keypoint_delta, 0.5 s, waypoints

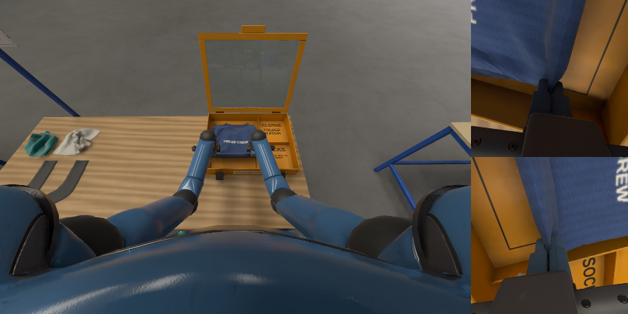R 108 819 489, 0 99 17, -1 -17 99, 7. L -130 819 488, 0 99 17, 1 17 -99, 6. Base. Head 0 60. Camera 892, 0 87 50, 100 0 0

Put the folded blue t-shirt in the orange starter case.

R500504497500500500500503492 L500504498501500500501502491 B500500500 E500499
